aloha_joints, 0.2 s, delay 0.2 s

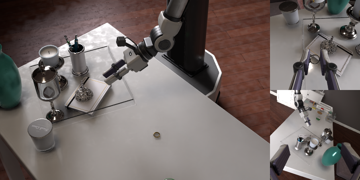R joints 128 8 62 66 -89 40, 673 -113 452, -6 95 -30, 90 18 39, 96. L joints 121 42 100 110 -33 6, 637 402 135, 75 -37 -55, -44 -90 0, 20. Torso joints 667. Camera 1215 1320 1148, -42 -57 -71, -77 63 -5
[2.110, 0.727, 1.754, 1.912, -0.579, 0.107, 0.21, 2.225, 0.134, 1.076, 1.155, -1.560, 0.698, 1.00, 0.667]

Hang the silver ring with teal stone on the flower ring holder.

[2.015, 0.505, 1.655, 1.898, -0.678, 0.259, 0.01, 2.227, 0.134, 1.078, 1.155, -1.560, 0.697, 1.00, 0.667]
